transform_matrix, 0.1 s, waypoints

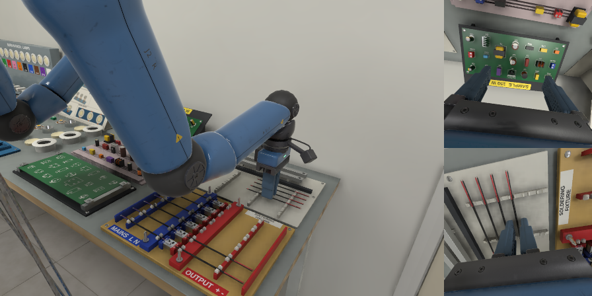R 540 -255 833, 0 0 -100, -100 -4 0, 13. L 551 239 986, 50 3 -87, -1 100 3, 94. Base. Camera -60 -505 1223, 76 51 -40, 58 -82 5
right matrix: 0.043 -0.999 0.000 0.540 -0.999 -0.043 0.002 -0.255 -0.002 0.000 -1.000 0.833; gripper: 0.013
left matrix: -0.866 -0.010 0.500 0.551 0.005 1.000 0.028 0.239 -0.500 0.026 -0.866 0.986; gripper: 0.094
base: 0.000 0.000 0.000

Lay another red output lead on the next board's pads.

right matrix: 0.042 -0.999 0.000 0.540 -0.999 -0.042 0.004 -0.255 -0.004 0.000 -1.000 0.827
left matrix: -0.866 -0.010 0.499 0.551 0.004 1.000 0.028 0.239 -0.500 0.026 -0.866 0.986
